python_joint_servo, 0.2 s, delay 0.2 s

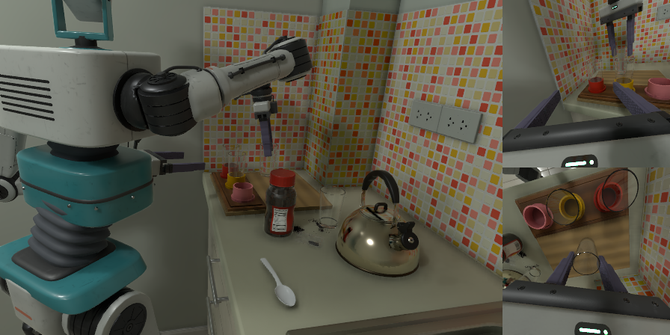R joints 109 24 -112 74 -79 85 -65, 571 -199 145, 7 -17 -98, 93 36 1, 57. L joints -6 26 -49 131 134 42 55, 436 26 98, 92 -36 -13, -37 -93 -1, 128. Torso joints 386. Base. Camera -403 -654 437, 84 45 -32, 48 -87 5
right.servo_j([1.900, 0.424, -1.963, 1.293, -1.384, 1.491, -1.139])
right.gripper.move(0.057)
left.servo_j([-0.103, 0.452, -0.862, 2.282, 2.331, 0.737, 0.968])
left.gripper.move(0.128)
torso.move(0.386)
base.move(0.000, 0.000, 0.000)

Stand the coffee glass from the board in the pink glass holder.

right.servo_j([2.030, 0.619, -1.955, 1.715, -1.361, 1.531, -0.929])
right.gripper.move(0.053)
left.servo_j([-0.103, 0.452, -0.863, 2.282, 2.331, 0.739, 0.967])
